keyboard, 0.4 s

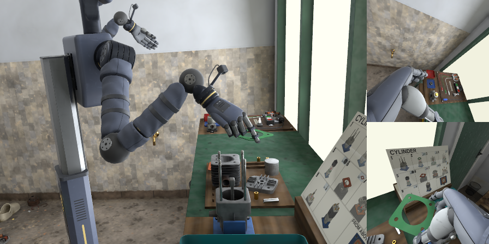R 159 297 915, 39 88 25, 53 0 -85, 64, tips 15 -6 124, 15 100 125, 6 45 63, -10 43 56, -22 41 51. L -158 21 1869, 82 54 -17, 1 -32 -95, 96, tips 15 12 123, 21 -106 124, 4 -106 125, -13 -107 122, -28 -104 102. Base. Camera 576, -2 26 97, 100 7 0

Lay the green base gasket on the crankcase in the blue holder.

R> a32 r6 s30 e16 l1 x15
